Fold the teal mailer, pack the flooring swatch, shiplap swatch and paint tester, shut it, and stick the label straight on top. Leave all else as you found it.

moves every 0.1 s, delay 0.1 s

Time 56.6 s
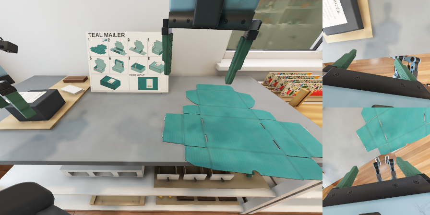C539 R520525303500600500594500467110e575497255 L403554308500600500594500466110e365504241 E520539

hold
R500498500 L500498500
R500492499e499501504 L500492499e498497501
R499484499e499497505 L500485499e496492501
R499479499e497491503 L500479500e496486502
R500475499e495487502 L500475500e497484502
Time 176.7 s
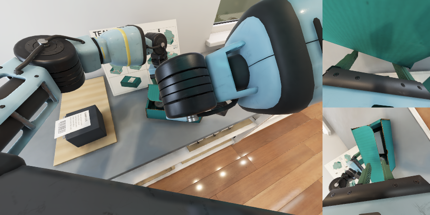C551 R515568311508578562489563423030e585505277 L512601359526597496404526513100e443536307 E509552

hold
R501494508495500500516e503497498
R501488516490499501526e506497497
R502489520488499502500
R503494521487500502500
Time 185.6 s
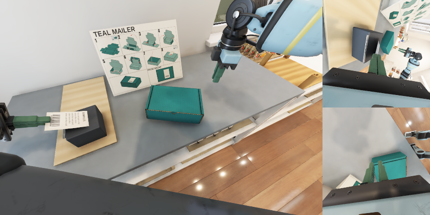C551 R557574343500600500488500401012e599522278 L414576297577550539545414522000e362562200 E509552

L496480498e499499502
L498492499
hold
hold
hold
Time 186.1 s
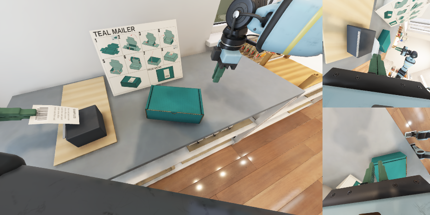C551 R557574343500600500488500401012e599522278 L413569296577550539545414522000e361562201 E509552

hold
L510500510500498500500
L521501521500496500500
L530501531500494500500
L535500537500492499500e490482537
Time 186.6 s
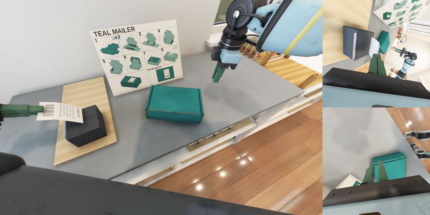C551 R557574343500600500488500401012e599522278 L419569302576550542544414524000e358557208 E509552

L538501539500491500500e491478544
L537501540501491500500e494476548
L538500539501491500500
L538499539500491500500
L539500539500491499500
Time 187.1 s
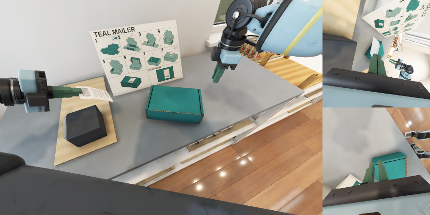C551 R557574343500600500488500401012e599523278 L439570323568551553540414531000e356544235 E509552

L539500538501491499500
L538500530501491500500
L536500523500491500500e519490548
Re500502501 L539501518500490500500e523499547
L546501513500487500500
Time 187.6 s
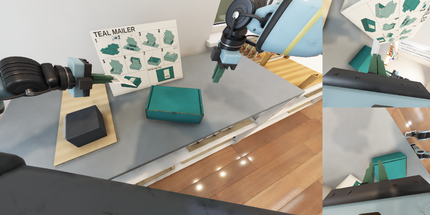C551 R557573343500600500488500401012e599522278 L460570340558551563535414538000e366535264 E509552

L551500510501485500500
L552500508501485499500
R500500500 L551500504500485499500e553501552
L549501498500485500500e559499547
L548501490500485500500e565494541
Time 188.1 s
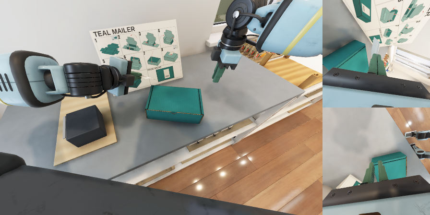C551 R557574343500600500488500401012e599523278 L487571344539550577523414545000e393537293 E509552

L547502482500485500500e571493535
L546502478500485500500e575497528
L545502476500485500500
L539503478500487500500e570497511
L530508481500491500500e556489503
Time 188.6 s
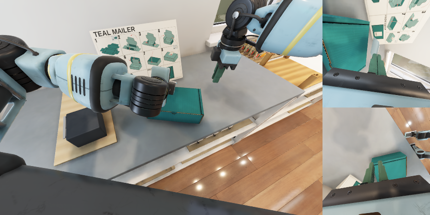C551 R557574343500600500488500401012e599523278 L512572333517550585509413549000e432535307 E509552

R491502501 L518513486500494501500e537486500
R475506503 L506518490e520490499
R460509504 L500521492e511494499
R451510504 L499520493e508493499
R448513504 L499520493e508495499
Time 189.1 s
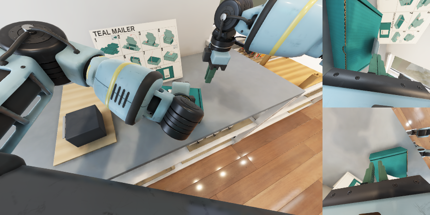C551 R545576344500600500487500401012e588524283 L519581327510550586506413550000e445529306 E509552

R449519503 L499521492e510500499
R455521503 L499519494e509500499
R463523502 L500516496e508499499
R476517501 L500510497e506499499
R489509500 L500505498
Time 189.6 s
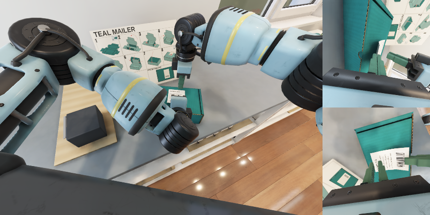C551 R520588346500600500488500401012e570531288 L518591324510550586506413550000e450530306 E509552

R498502500
hold
hold
hold
R500509500
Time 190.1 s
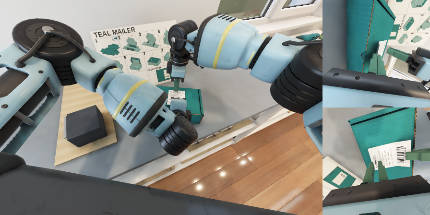C551 R519589346500600500487500401012e570531288 L518592324510550586506414550000e450530306 E509552

R500517500
R500516500
R500509500 L500500500500500500510
R500505500 L500500500500500499509
hold
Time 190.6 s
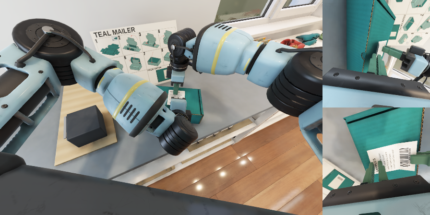C551 R519594346500600500487500401012e570534288 L518592324510550586506414550008e449530306 E509552

L500500500500500500500
L500499497
L498498485e506494499
L494498472499500500500e511488497
L484506472495500501500e501492499
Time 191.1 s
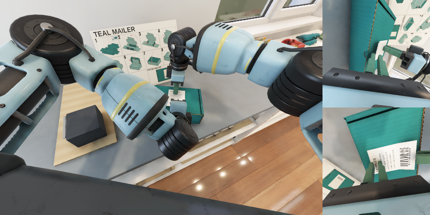C551 R519593346500600501487501401012e570533288 L517590318510551586506414550008e452527305 E509552

L476516479491500501500e488500502
L477525493491500501500
R500504499 L483524506493500501500
R500504495 L491516508
R499504489
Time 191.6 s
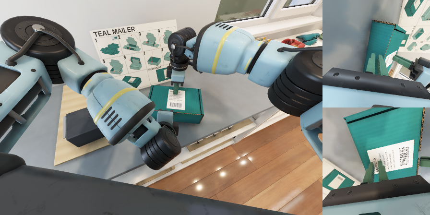C551 R519593345500600501487501401012e571533288 L507600314509561578508421561008e444530306 E509552

R498504483 L500500500
R497504479
R497504479
R497503479
R497503478498499500500
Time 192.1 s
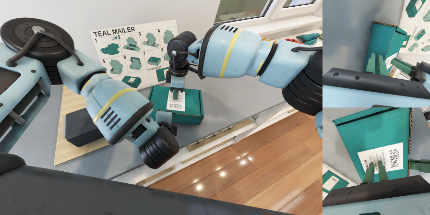C551 R518594336500600502487502401013e578531287 L507601314509562578508421561008e444530306 E509552

R497503479 L501500502500500500500
R498503482
R498502486e503495499
R499502491e500496500
hold
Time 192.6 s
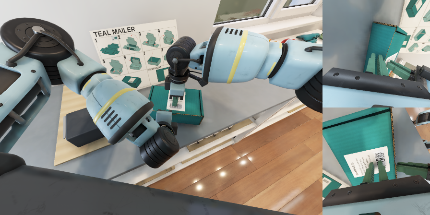C551 R517594328500600501488501401013e581529286 L507601314509562578508421561008e444530306 E509552

hold
hold
R500493499 L498496496499500500500
R503484499499500500507 L494491491497500500511
R513475500 L486484489493500501500
R524473500500500500518 L478478490489500501522
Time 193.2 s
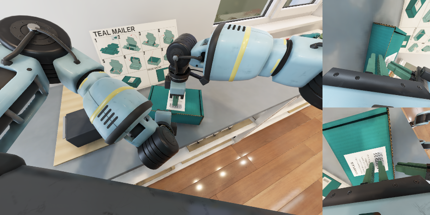C551 R518590328500600500488500401019e583526285 L505598311509564576508423564015e440526306 E509552

R536476501 L472476496486500501500
R545482500500500500512 L468477503484500502509e444476487
R550484500 L464479511484500502500e439481482
R549484499499500500512 L462483517485500502509e440490479
R547484500 L460486522486500502500e445494476
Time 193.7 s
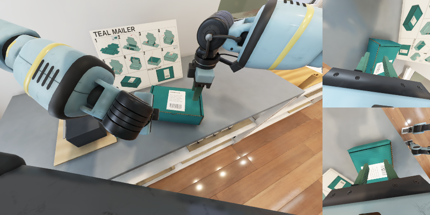C551 R541578328500600501488501401050e602522277 L488586313507583556510444582046e409517298 E509552

R545486500500500499504 L460487523487500501508
R536489499 L460487523487500501500
R524492500 L462487522488500502504
R511497500499500500500 L470491517491500502500
L481494511494500501500
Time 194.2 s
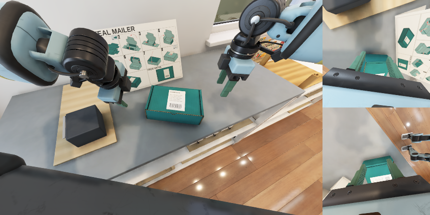C551 R559572327500600500488500401059e612520270 L467578325504594534511465593060e389517287 E509552

L491497505
L497499501
hold
hold
hold
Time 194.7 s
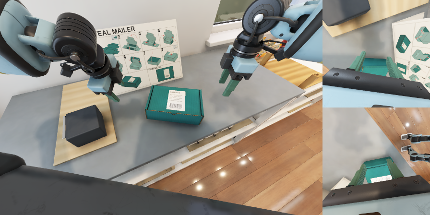C551 R560572327500600500488500401059e611520270 L463577326504595531511469594060e388518286 E509552

hold
hold
hold
hold
hold
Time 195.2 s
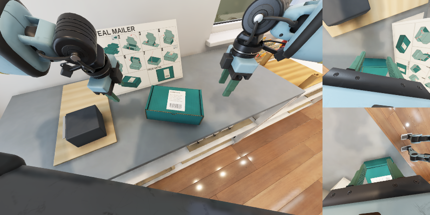C551 R560572327500600500488500401059e611520270 L463577326504595531511469594060e388518286 E509552

done
